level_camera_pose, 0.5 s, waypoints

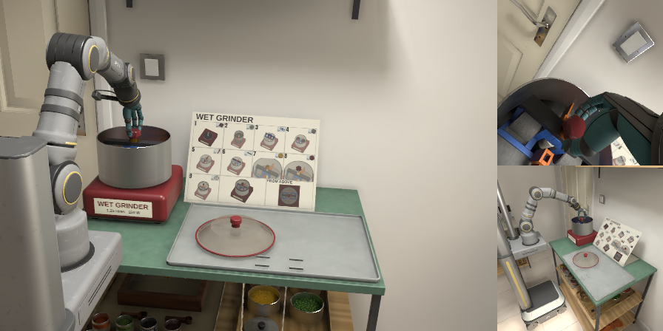R -325 461 1415, 0 100 -1, 15 1 99, 44, tips 12 11 104, 20 67 105, 5 67 105. Base. Camera 1506, 2 37 93, 100 -4 0
R419615604500600499515501599044t500500500i500500500m500500500 B500500500

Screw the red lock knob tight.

R419615604500600499515501599034t500505500i500495500m500495500
